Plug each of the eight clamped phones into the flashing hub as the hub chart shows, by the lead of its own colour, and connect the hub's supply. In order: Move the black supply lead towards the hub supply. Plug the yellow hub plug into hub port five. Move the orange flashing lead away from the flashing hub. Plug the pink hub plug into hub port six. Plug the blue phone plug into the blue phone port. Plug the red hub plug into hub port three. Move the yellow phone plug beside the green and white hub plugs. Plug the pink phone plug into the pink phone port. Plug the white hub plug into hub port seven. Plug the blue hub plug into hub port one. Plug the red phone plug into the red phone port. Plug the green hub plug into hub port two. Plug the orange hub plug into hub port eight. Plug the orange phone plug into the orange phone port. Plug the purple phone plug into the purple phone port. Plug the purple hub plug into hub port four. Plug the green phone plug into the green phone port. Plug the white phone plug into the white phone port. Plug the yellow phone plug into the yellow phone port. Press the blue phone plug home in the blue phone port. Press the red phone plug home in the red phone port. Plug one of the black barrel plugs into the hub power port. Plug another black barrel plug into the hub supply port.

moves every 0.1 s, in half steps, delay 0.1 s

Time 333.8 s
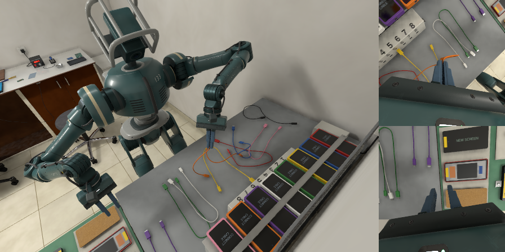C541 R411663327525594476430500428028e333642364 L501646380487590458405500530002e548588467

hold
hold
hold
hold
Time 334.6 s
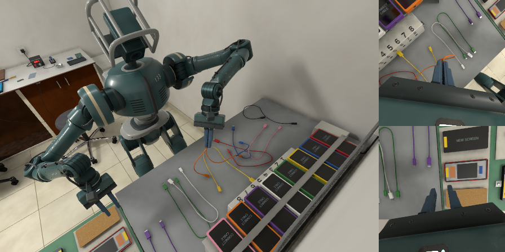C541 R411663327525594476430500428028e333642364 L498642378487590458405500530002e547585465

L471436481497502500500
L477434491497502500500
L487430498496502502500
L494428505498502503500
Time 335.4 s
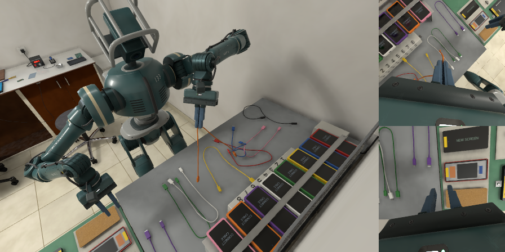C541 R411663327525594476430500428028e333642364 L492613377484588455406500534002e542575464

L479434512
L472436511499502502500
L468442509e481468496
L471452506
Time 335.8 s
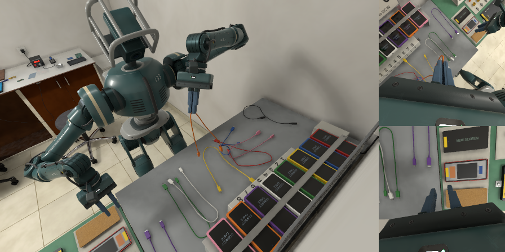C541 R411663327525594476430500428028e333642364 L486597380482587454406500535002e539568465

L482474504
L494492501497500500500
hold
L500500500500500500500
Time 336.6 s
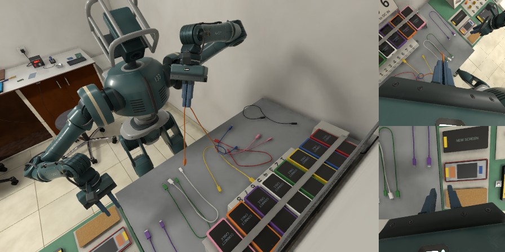C541 R411663327525594476430500428028e333642364 L484594381482587453406500535002e537566464

hold
hold
hold
hold
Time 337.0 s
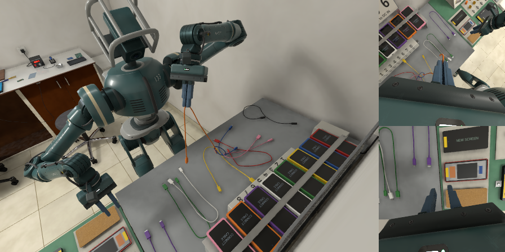C541 R411663327525594476430500428028e333642364 L484594381482587453406500535002e537566464

hold
hold
hold
hold
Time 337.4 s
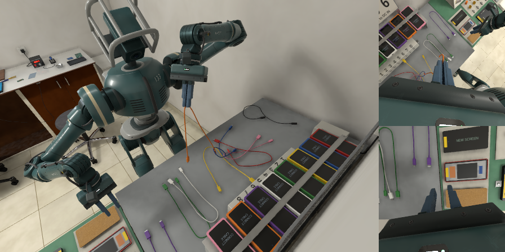C541 R411663327525594476430500428028e333642364 L484594381482587453406500535002e537566464

hold
hold
hold
hold
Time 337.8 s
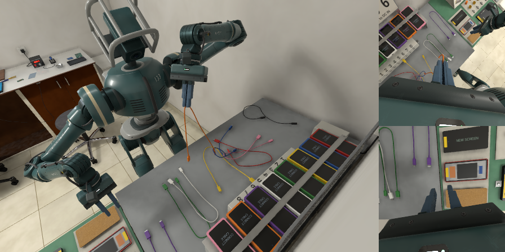C541 R411663327525594476430500428028e333642364 L484594381482587453406500535002e537566464

hold
hold
hold
hold
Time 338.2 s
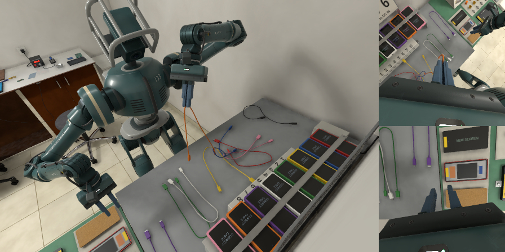C541 R411663327525594476430500428028e333642364 L484594381482587453406500535002e537566464

hold
hold
hold
hold
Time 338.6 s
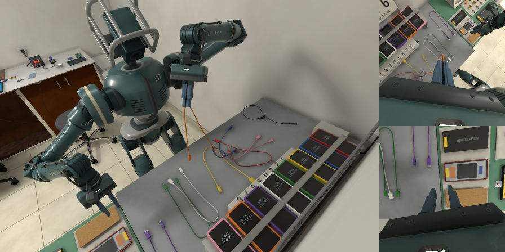C541 R411663327525594476430500428028e333642364 L484594381482587453406500535002e537566464

hold
L504500501
L517500508500496500500
L535498516500492500500
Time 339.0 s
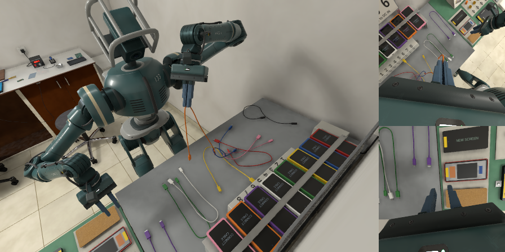C541 R411663327525594476430500428028e333642364 L485594381483587453406500534002e538566465

L555498526500486500500
L569498531500482500500e516514552
L575498533501478498500e514512555
L574498535503476500500e512512551
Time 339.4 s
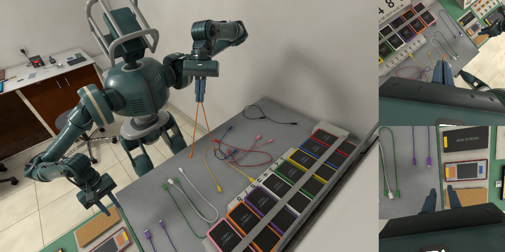C541 R411663327525594476430500428028e333642364 L497594386488587451403500524002e541569473

L573498536503474500500e510512550
L571496538503472500500
L570494537503470500500
L569492538503470500500
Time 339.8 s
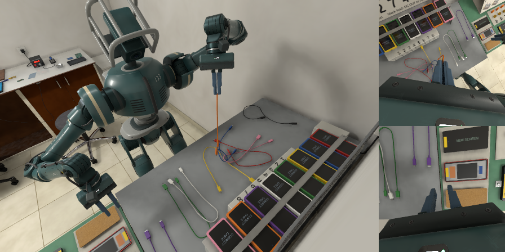C541 R411663327525594476430500428028e333642364 L514593395499587451400500502002e543572486

L567490540501470498500
L568490543500472500500
L568490543502472501500e499510539
L567488544503474500500e497508538
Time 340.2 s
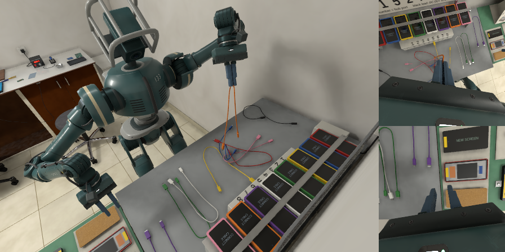C541 R411663327525594476430500428028e333642364 L527591403508588452401500483002e544575492

L567486544503476500500e498512533
L565488543502478501500e500516530
L559490538500482500500e499514524
L548492533501488498500e499510522
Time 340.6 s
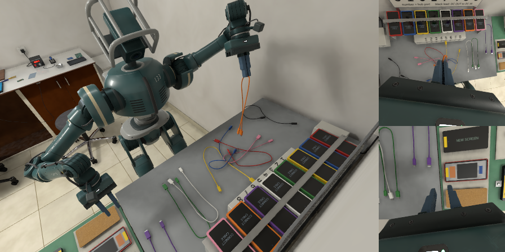C541 R411663327525594476430500428028e333642364 L541588412515588455406499466002e544578500

L529494519501494498500
L508498506
L500500500
hold
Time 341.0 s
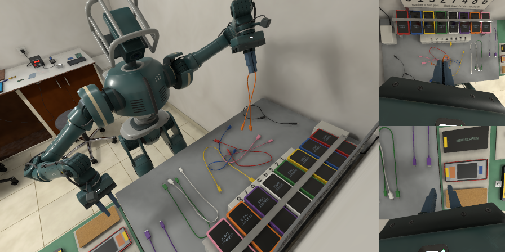C541 R411663327525594476430500428028e333642364 L546587416518588456407500462002e543579503

hold
hold
hold
hold
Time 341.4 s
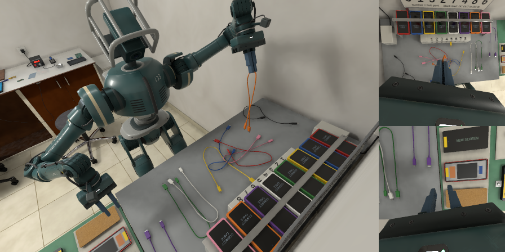C541 R411663327525594476430500428028e333642364 L546587415518588456407500462002e543579503

hold
hold
hold
hold
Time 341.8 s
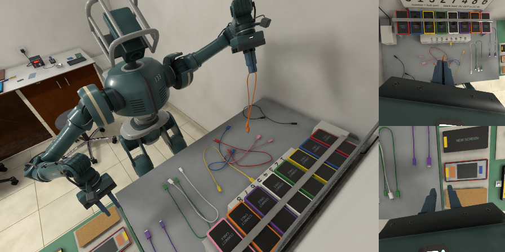C541 R411663327525594476430500428028e333642364 L546587415518588456407500462002e543579503

hold
hold
hold
hold
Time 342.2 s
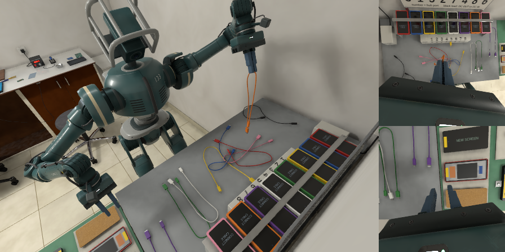C541 R411663327525594476430500428028e333642364 L546587415518588456407500462002e543579503

hold
hold
hold
hold
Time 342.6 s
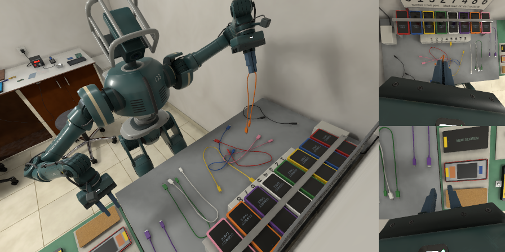C541 R411663327525594476430500428028e333642364 L546587415518588456407500462002e543579503

hold
hold
hold
hold
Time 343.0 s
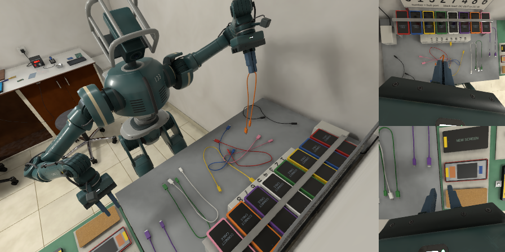C541 R411663327525594476430500428028e333642364 L546587415518588456407500462002e543579503

hold
hold
hold
hold
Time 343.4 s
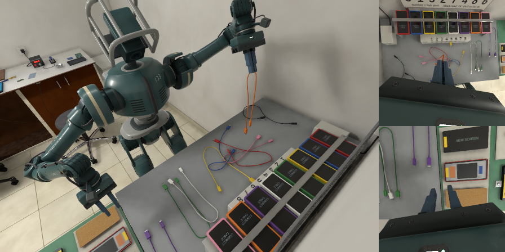C541 R411663327525594476430500428028e333642364 L546587415518588456407500462002e543579503

hold
L494500498
L488500493500502500500
L476500489500504500500
L465500484500506500500
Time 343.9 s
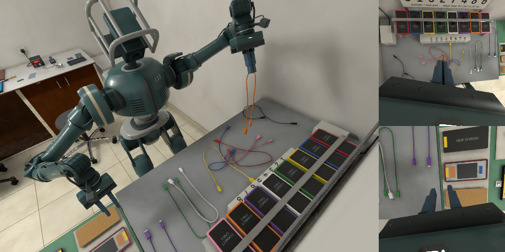C541 R411663327525594476430500428028e333642364 L545587415518588456407500463002e543579502

L451500476500510500500
L439500472500512500500
L425500467499514502500
L413500460497516500500e492470467
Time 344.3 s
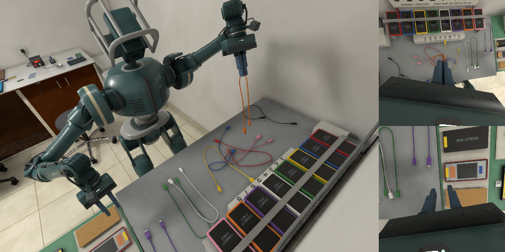C541 R411663327525594476430500428028e333642364 L535587410515588456405500469002e543576498

L400502453498518499500e488462456
L388502449498520499500e484458444
L379504445499522502500e480458433
L376504443499524502500e473458425
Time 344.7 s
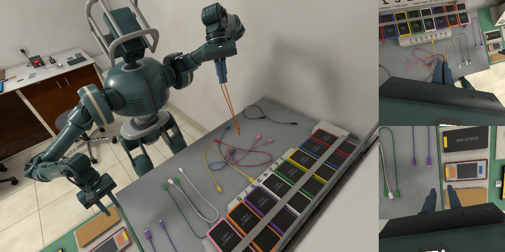C541 R411663327524594476430500428028e333642364 L511588399509588453401501483002e540566485

L373506443499524502500e467458421
L371504442497524500500e460460416
L371506442497524500500e453464413
L373508443499524502500e446470412
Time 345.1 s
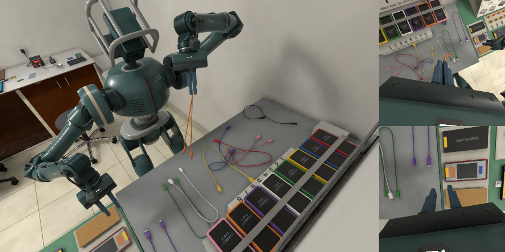C541 R411663327524594476430500428028e333642364 L487589389501588452400501499002e534559471

L374510441499524502500e440476413
L374512441497524500500e433482413
L377514444497522500500e432488417
L385514450497522500500e432496424
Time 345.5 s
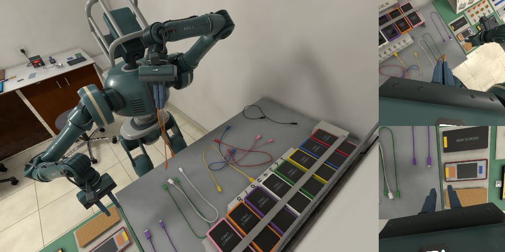C541 R411663327524594476430500428028e333642364 L456592375491587452402500518002e516553447

L397514454497520500500e434502434
L409518458499516502500e440506443
L422520464499514502500e447508453
L435522470497512500500
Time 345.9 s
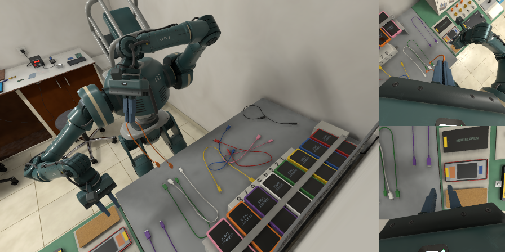C541 R411663327524594476430500428028e333642364 L435596365485587453405500531002e503553434

L449522477497510500500
L461524481499508502500
L475528487
L486534492500502500500
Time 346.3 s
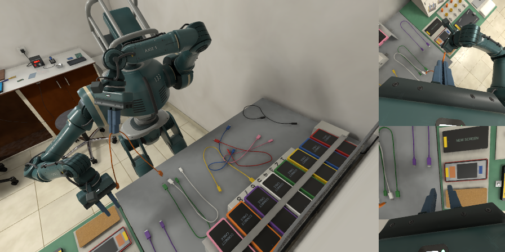C541 R411663327525594476430500428028e333642364 L425600361481587454407500537002e497556429

L499552492
L510572487e508516489
L518584483500498500500
L521588481499496502500
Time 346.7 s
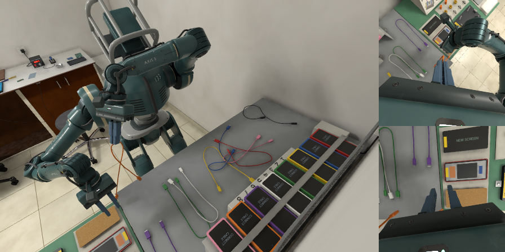C541 R411663327525594476430500428028e333642364 L424611359481587454408500538002e497559426

L527590477499496502500
L532586474498496499500e509530482
L535582469498496499500e506530482
L538578466500496500500e509534482
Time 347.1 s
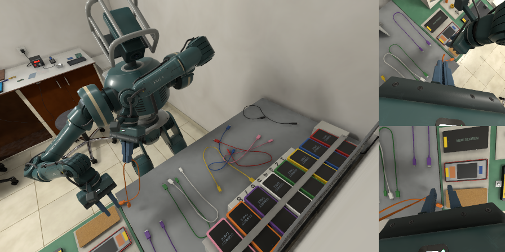C541 R411663327525594476430500428028e333642364 L430630354482586453407500536002e500565422

L543576462500496500500
L545574459497496500500
L545574459497494500500
L545574459
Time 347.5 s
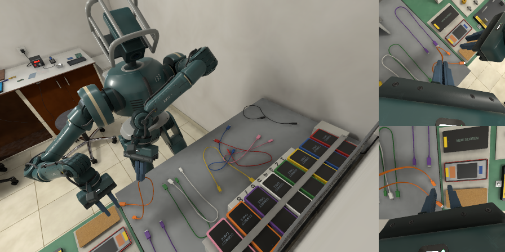C541 R411663327525594476430500428028e333642364 L438647346483586452406500533002e502574418

L545574459498496499500e506546482
L547574460498494499500e502544484
L547574460e504550485
L547572457500496500500
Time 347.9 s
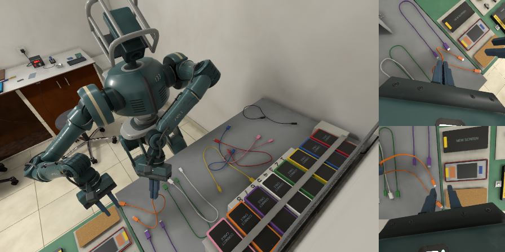C541 R411663327525594476430500428028e333642364 L449665336485585450404500529002e504588413

L548570456500496500500
L548570456498496499500
L548568456497496500500e506580495
L547564460e504580495
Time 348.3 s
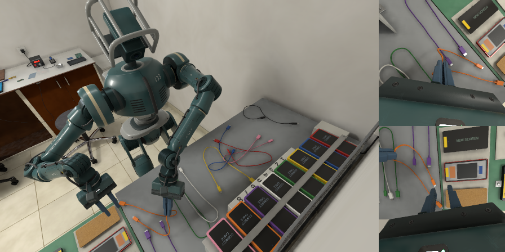C541 R411663327525594476430500428028e333642364 L458678328486585450404500527002e505599411

L538550469500498500500
L523530479
L510514490
hold
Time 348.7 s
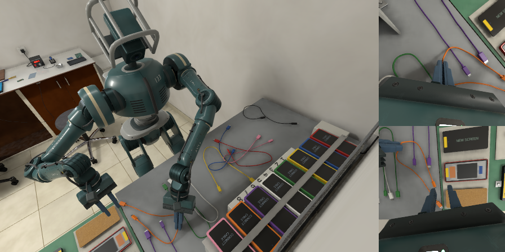C541 R411663327525594476430500428028e333643364 L466689321486585449403500526002e504612410

L500500500
hold
hold
hold
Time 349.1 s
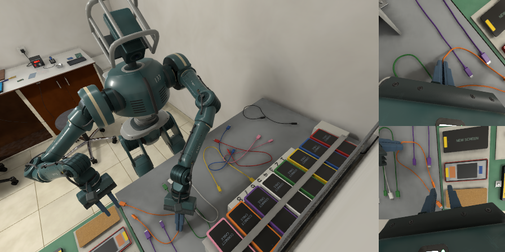C541 R411663327525594476430500428028e333643364 L466689320486585449403500526002e504613410

hold
hold
L500500500500500500522
hold
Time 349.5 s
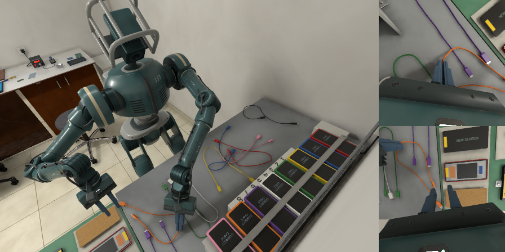C541 R411663327525594476430500428028e333643364 L466689320486585449403500526002e504613410

hold
hold
hold
hold
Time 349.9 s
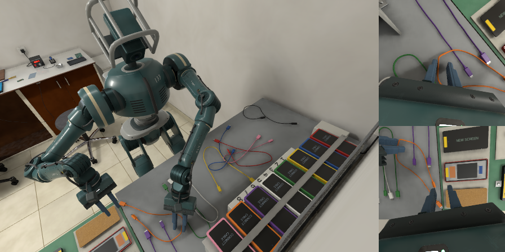C541 R411663327525594476430500428028e333643364 L466689320486585449403500526024e504613410

L499488504
L502462511
L508440526
L517430550503500500500
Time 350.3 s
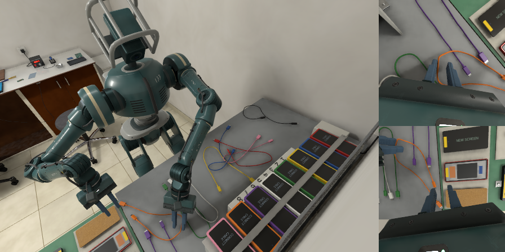C541 R411663327525594476430500428028e333643364 L466686321486585449403500526024e506610411

L528434570507500498500e556420539
L534442582511500498500e555428543
L537454587512500497500e555438550
L539462591512500497500e554446558
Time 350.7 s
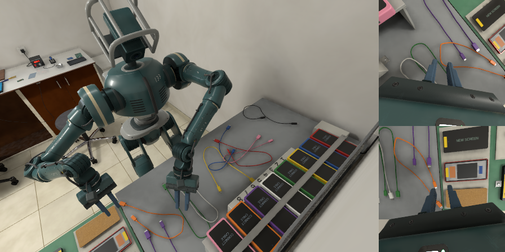C541 R411663327525594476430500428028e333642364 L473671337488588453403500525024e520591421

L541464593514500498500e550452560
L541462593514500498500e547454565
L538462590511500498500
L535468583508500499500
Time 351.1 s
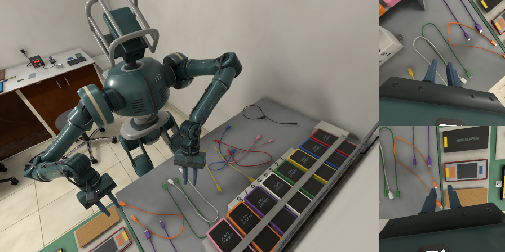C541 R411663327525594476430500428028e333642364 L480663355490591460403500525024e528583431

L529474569506500499500
L521484545
L511490526
L505496514
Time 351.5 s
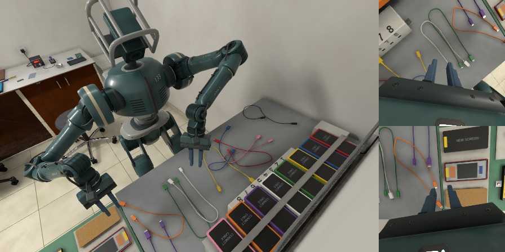C541 R411663328525594476430500428028e333642364 L486657369490592463403500525024e535578444

L504498505
hold
hold
hold
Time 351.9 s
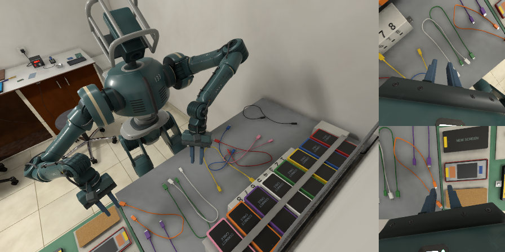C541 R411663327525594476430500428028e333642364 L487657371490593463403500525024e536578446

L515504514500498500504
L534508528500492500500e515496531
L555512541500476500500e518492543
L567514550500458500500e519492551
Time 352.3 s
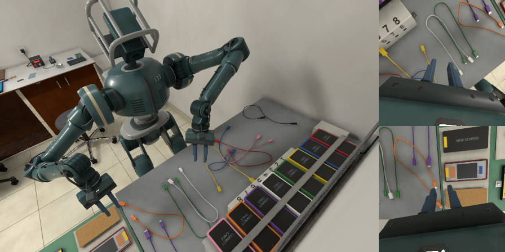C541 R411663327525594476430500428028e333642364 L494658376493593463401500517028e539577451

L572518554500444500500e517494550
L571518552502438501500e517500545
L569516551503434500500e523518542
L566514549503432500500e521524535
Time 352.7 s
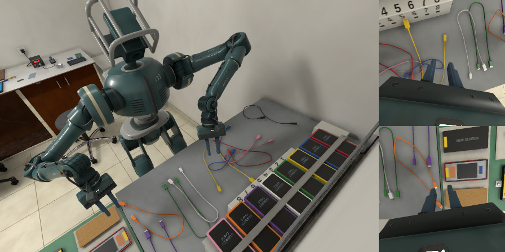C541 R411663327525594476430500428028e333642364 L509662387510593464404500473028e543578462

L563516546500430500500e513516527
L561516545500428500500e513522522
L560514547502428501500e517530525
L558514546502428501500
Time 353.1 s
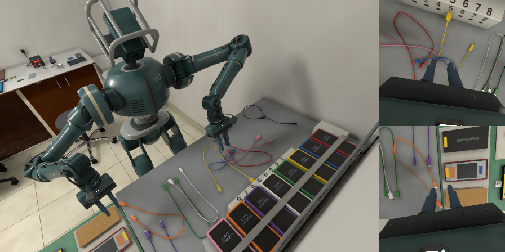C541 R411663327525594476430500428028e333642364 L522665397526593475431500428028e547583468

L558514543502428501500
L558512543502428501500
L558514546500428500500e510530520
L558514546500428500500e511532523
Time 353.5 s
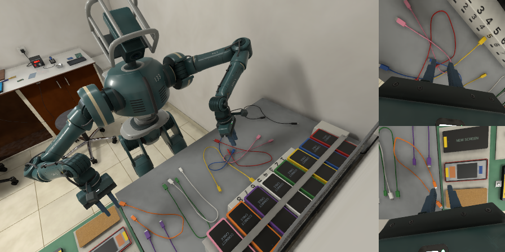C541 R411663327525594476430500428028e333642364 L533667405534594490471500404028e548586471

L561514545500428500500e507522520
L561514545500430500500e507514525
L563516549500432500500e505514526
L566516552500432503500e505516531
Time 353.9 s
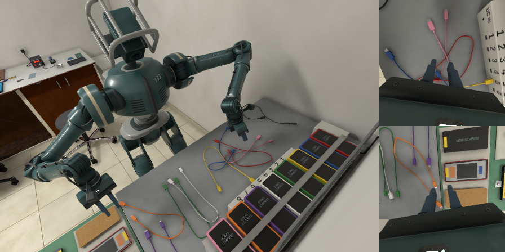C541 R411663327525594476430500428028e333642364 L546670415534594508524500403028e550591476

L569516551499436502500e507534538
L571520552500440500500
L568524553500450500500
L558526546500464500500
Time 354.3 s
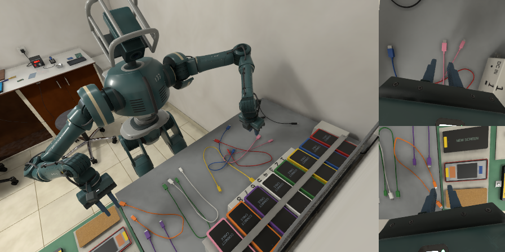C541 R411663327525594476430500428028e333642364 L561674426526594522565500424028e551597484

L540524530500482500500
L522522517
L510514507
L505508504
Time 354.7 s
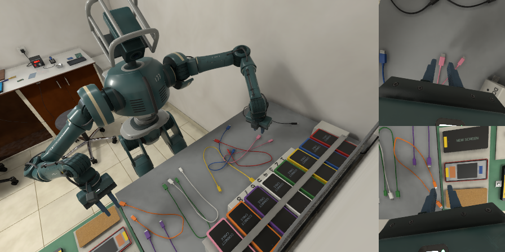C541 R411663327525594476430500428028e333642364 L569680432522594525574500433028e551601488

hold
hold
hold
L500522497501502498500
L501544496
